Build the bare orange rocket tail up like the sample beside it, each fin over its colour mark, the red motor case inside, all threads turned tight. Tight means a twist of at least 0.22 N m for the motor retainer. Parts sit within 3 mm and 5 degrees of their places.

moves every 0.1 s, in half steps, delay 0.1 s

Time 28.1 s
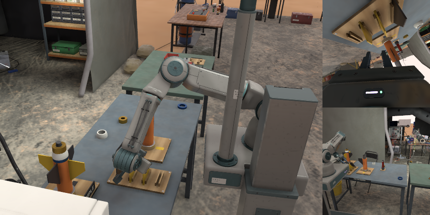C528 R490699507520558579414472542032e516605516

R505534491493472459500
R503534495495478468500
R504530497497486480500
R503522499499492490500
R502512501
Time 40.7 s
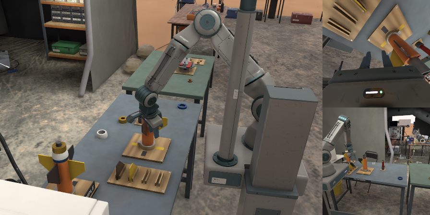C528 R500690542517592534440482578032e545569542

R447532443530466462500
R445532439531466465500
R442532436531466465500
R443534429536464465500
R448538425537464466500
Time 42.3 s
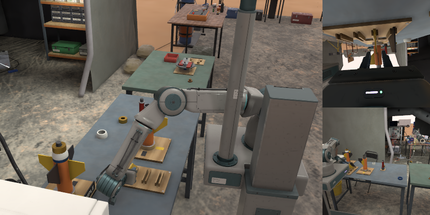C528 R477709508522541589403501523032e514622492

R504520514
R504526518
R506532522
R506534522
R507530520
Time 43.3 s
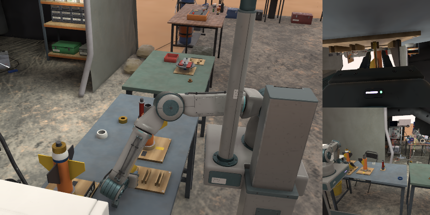C528 R479720515522541589403501523032e513628495

R500500500500500500468
hold
hold
hold
hold
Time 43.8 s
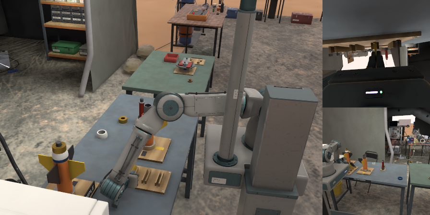C528 R479720515522541589403502523003e513628495

hold
R501492498
R500484500
R500472500496498495500
R498460503490498490500
R491448511478494481500e502444542
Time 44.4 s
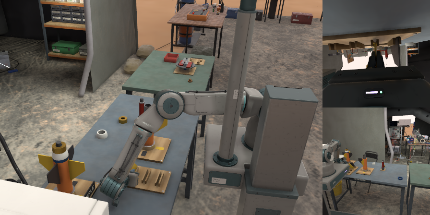C528 R479717515522541588403503523003e513625496

R488440521470492472500e505436560
R481434535460488464500
R475430545455486461500
R469426560454482463500
R468424569453480465500
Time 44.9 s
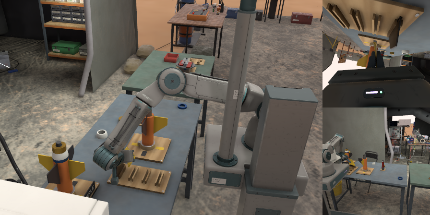C528 R474702521528558577406532510003e515609511

R471426576454480467500
R477428579455478470500
R481428583456476473500
R486428586456476476500
R492430587455474477500
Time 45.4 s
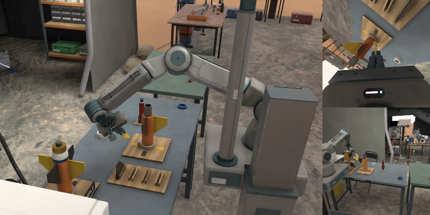C528 R467681543536577553422556472003e523597535

R501432588453472481500
R510436588450470483500
R518438586449468485500
R526446581446464486500e538504572
R531454572447464489500
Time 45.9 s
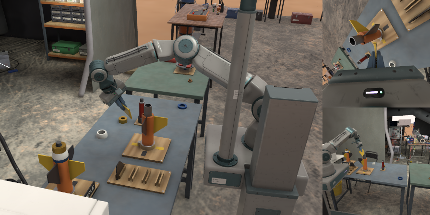C528 R468666563539588529440548435003e531594549

R536468559447464493500
R537480544447464496500
R535494528453466499500
R530508517461474501500
R519516506474482502500
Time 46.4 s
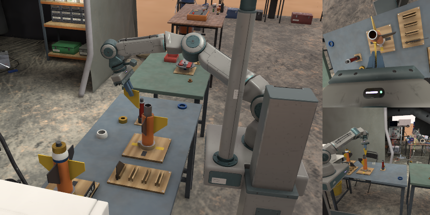C528 R476659577540592499468513406003e539596564

R513518501484490500500
R505516498
R503512499
R501506498
hold
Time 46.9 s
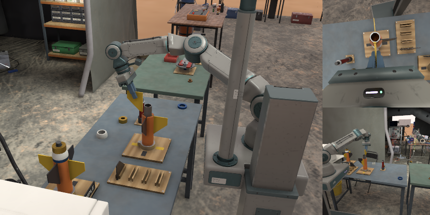C528 R479663577540591490476500403003e542599569

hold
hold
R505506498498498499500
R510514499497496496500
R510516499
R505514498
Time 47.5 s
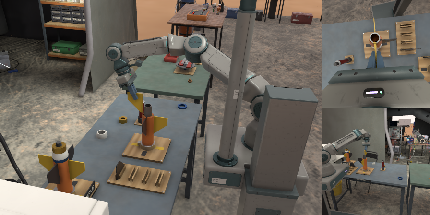C528 R480664577541591490477499403003e542599569

R503508499
R502506501
R503504504
R503504504
R503504506
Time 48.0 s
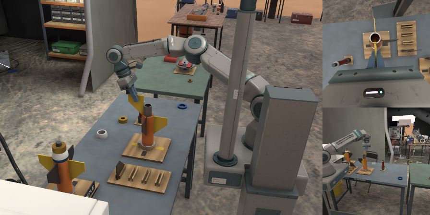C528 R480666577541590490478499402003e542600570

R504504509
R504504509
R504502509
R503506504
R498510495
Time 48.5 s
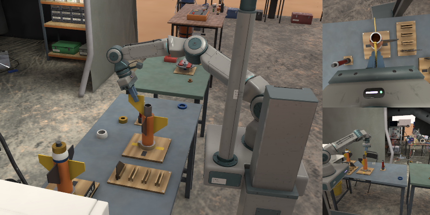C528 R481667578541590488478498403003e543601570

R499508493
hold
hold
hold
hold
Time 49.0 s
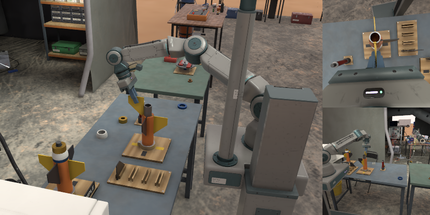C528 R480668577541591490478499403003e542601570

R500506500
R500514500
R502528501500500500500
R502542501
R502556501501500503500
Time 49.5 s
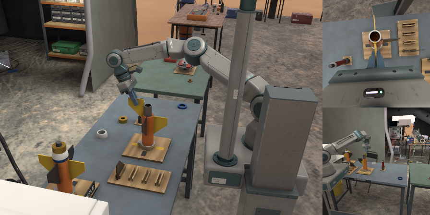C528 R480672577541590490478499402003e542602570

R500566500
R500566500
R500558500
R500542500
R500530500
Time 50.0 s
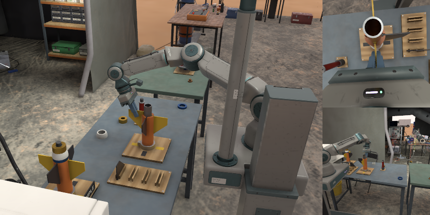C528 R481688577541591490478499402003e541609572

R500516500
R500508500
hold
hold
R500502500500500500529
hold
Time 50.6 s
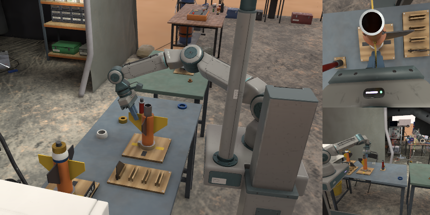C528 R480691577541591490478499402003e540611572

hold
hold
hold
hold
R497492501e502502501
R495482502e498502499
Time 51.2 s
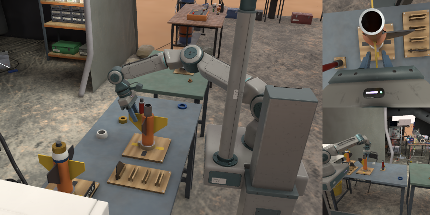C528 R480691577541591490478499402032e540611572

R489470503
R485458503504504500500
R483444497511512501500
R487438490519520504500
R496442475528530504500
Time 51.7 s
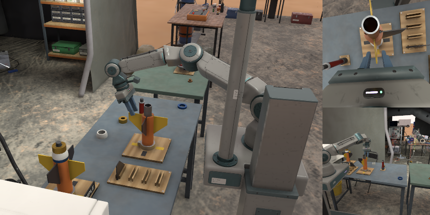C528 R477681577539592492473504404032e539609570

R504450456534538505500
R509462434539544508500
R512474417540546511500
R509490402538548514500
R502504394535548515500e493450450
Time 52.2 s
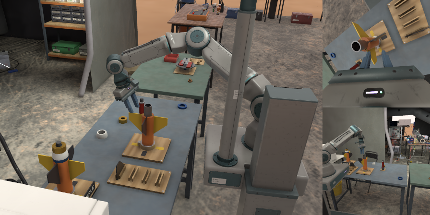C528 R479671562533594509440528425032e543590563

R496520392532546516500
R488534395532544516500
R480546397531544518500
R471556399532542520500
R465566407530542524500
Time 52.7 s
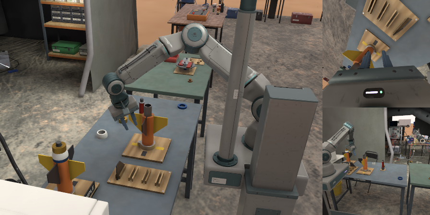C528 R476678536525593526413534464032e537582548

R463574415529544526500
R459580429528544527500
R460580444529544530500
R470572460525540530500
R477558476522534526500
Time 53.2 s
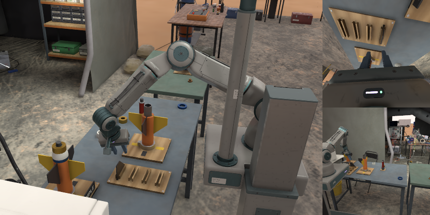C528 R467698517517589542401515506032e523593526

R485540489516524520500
R491524495511514513500
R498510499503508506500
hold
hold
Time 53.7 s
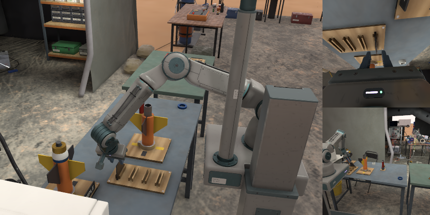C528 R464706515513587548403501523032e518600517

hold
R502504501
R503512504
R502526508
R503536511502498501500
R503544511
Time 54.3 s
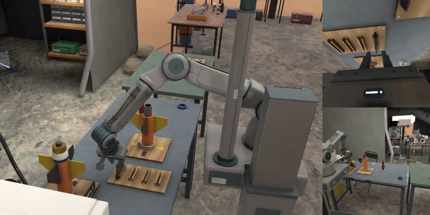C528 R464708515513587548403501523032e518601518

R504544509e491532509
R504538509e492528510
R503530511
R501518507
R501510503
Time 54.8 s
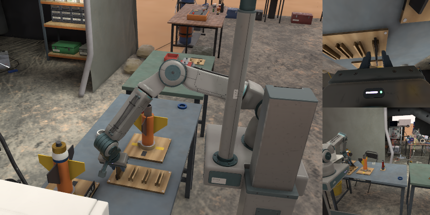C528 R465718518512586549403501522032e516608519

hold
hold
R500498500500500500468
hold
hold
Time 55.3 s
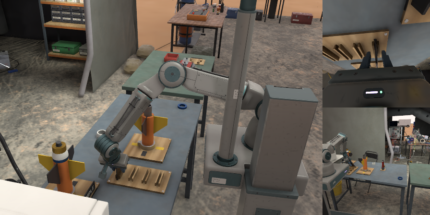C528 R465719518512586549402501522018e516608519

hold
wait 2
R500494500
R500484500
R501466503493500501500
R501448507486500504500
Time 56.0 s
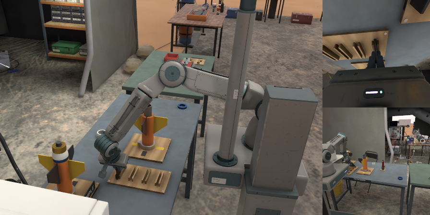C528 R465718518512586549402501522003e516607519

R499430518476500505500
R500416530468500508500
R500408546461500508500
R504404559460500510500
R505404569460500510500
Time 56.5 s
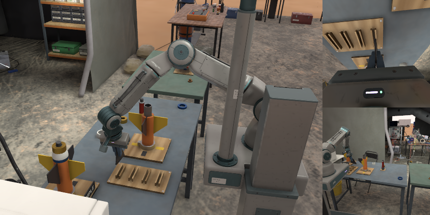C528 R464698526507597525402501522003e529588540

R509406574463500509500
R515412579466500508500
R518416583467500507500
R523420586467500507500e579496585
R526426588466500508500e579506583
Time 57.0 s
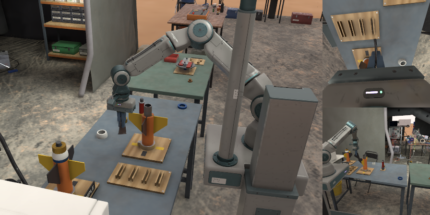C528 R467675545499600494402501522003e549580563

R534434590466502508500
R541438591466502508500
R545446592463500509500
R551456593460500510500
R559468590456500510500
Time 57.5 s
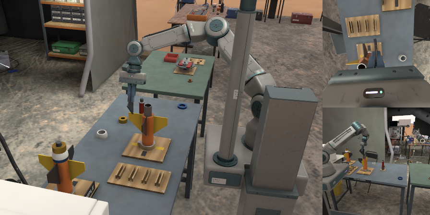C528 R475660566493594467403500522003e565583578

R567480585452500512500
R566494574447500514500
R565508559445500513500
R551520535450500511500
R536526518457500511500
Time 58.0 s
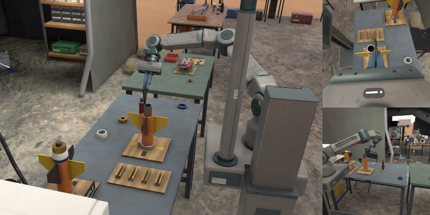C528 R491656586484570431403500523003e581601594

R520528502468500508500
R509526496481500505500
R503520495492500502500
R500512496
R498506499
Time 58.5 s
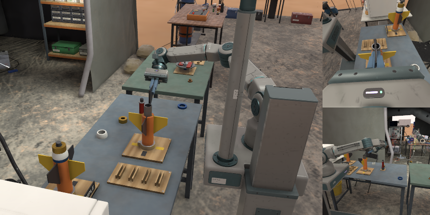C528 R496662588480550416403500523003e586615599

hold
hold
hold
R501508494
R499514490498500499500
R499516490
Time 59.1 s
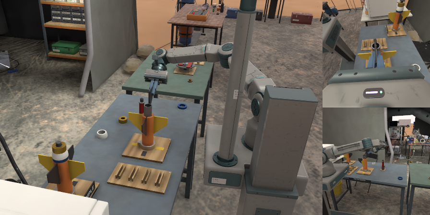C528 R496663587480550416403500523003e585615599

R498514495
R501510498
R501508498
R504504497
hold
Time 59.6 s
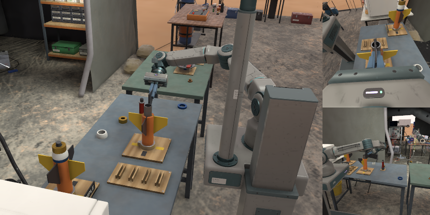C528 R496666586480549415403500523003e585617599

R506500497
R509500496
R511500497498498499500
R512502495
R504506497
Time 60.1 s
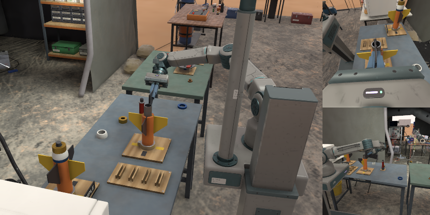C528 R496667586478549416403498524004e587617600

R496510500
R493510501
R496504500
hold
hold
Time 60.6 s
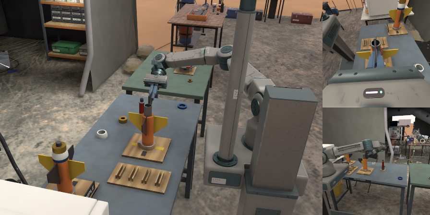C528 R496668586481549415403501523003e585618599

hold
R500504500
R500512500
R501528498
R503542499e498524503
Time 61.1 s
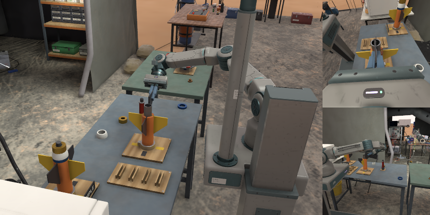C528 R496670586480549415403500523003e584620599

R503558499501500498500e498536503
R500566500
R501566498
R501558498502500501500
R501546498
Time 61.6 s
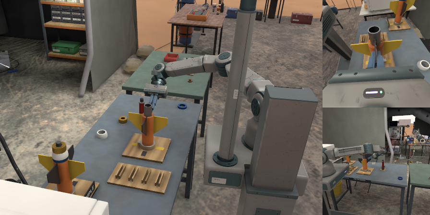C528 R496683586481549415403501523003e583627600

R500530500
R500518500
R502508501
hold
hold
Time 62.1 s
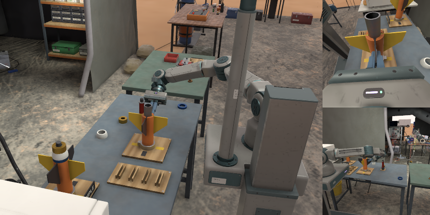C528 R496690586480550415403500523003e583631600

hold
R500502500501500498529
hold
hold
hold
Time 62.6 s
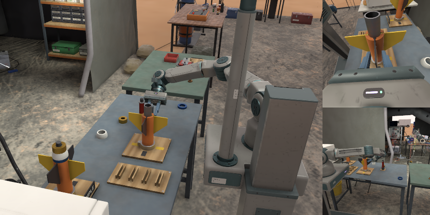C528 R496691586480550416403500523032e582632600

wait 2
R502496505
R505492512
R507482524
R509472533
R510456535
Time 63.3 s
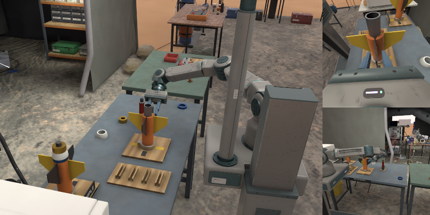C528 R497688590480550416403500523032e582630600

R508438532
R505418524
R502404513
R503394504
R502392501
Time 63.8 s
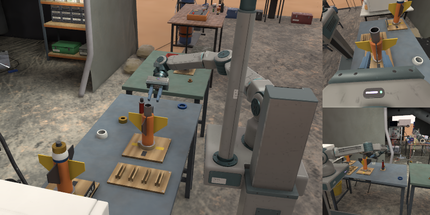C528 R498672596480550416403500523032e582623599

R500402500
R498418499
R498442499
R500464500
R500484500
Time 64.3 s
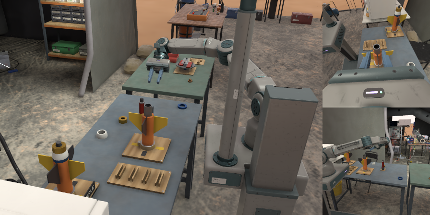C528 R498650596480550416403501523032e583611597

hold
hold
hold
B503500501
B512500502
R502500501 B525500505
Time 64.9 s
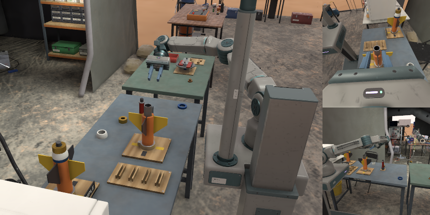C528 R498648596480550416403500523032e583610597

B538500508
B549501511
B558501512
B565501513
B568501512
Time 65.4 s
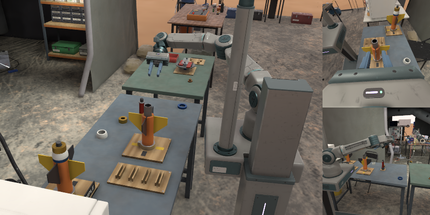C528 R498648612483550415402500520032e583610616

B567501513
B564501513
B559501511
B551500510
B540500507
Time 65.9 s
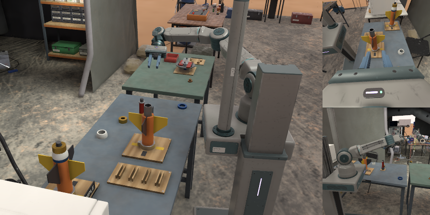C528 R497648641487550414401500516032e581610648

B527500505
B513500504
hold
hold
hold
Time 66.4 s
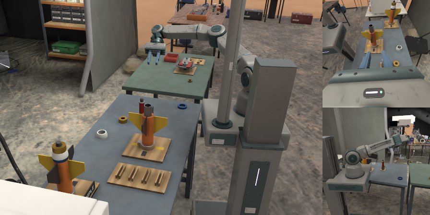C528 R496648651488550414401501514032e580610660

hold
hold
hold
R502502501503504495500
R503504502506510490500
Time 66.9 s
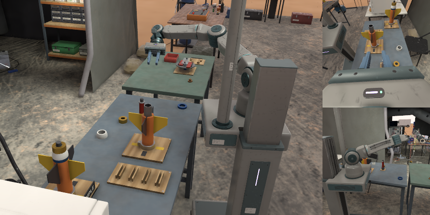C528 R496648651488551415401502515032e581609660

R506508506510518478500
R511514509515526469504
R517526514520534461500
R526534519522540457509
R535542524524546456500
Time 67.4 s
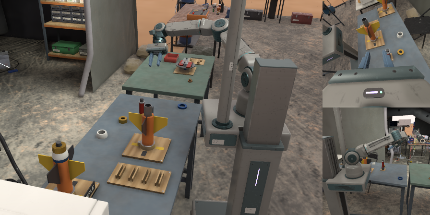C528 R499652653485564424409521536046e585602659

R541550530523548458509
R549556532521550462500
R551564535522552464510
R557568537523554467500
R559572538522556469510
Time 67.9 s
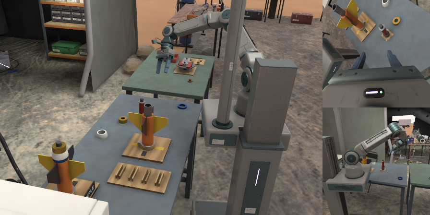C528 R510666661482583447445536575065e593587655

R563574540522558473500
R562578541523560476507
R562578541522560480500
R560578540521562482504
R558580539521562487500
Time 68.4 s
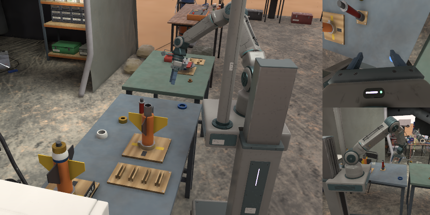C528 R527688672480595477505524597086e597577649

R555578537522562489500
R549576534522564494500
R544572532523564497500
R537570528521564500500
R530564524521562503500
